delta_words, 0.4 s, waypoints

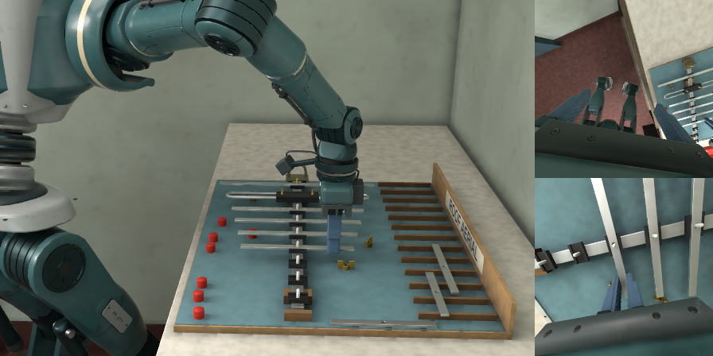R 111 518 1094, 0 100 0, 3 0 100, 11. L -226 227 1535, 0 100 0, 82 0 -57, 110. Base. Camera 564, 0 34 94, 100 0 0

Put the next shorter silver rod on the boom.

R right 0 open 15 L right 0
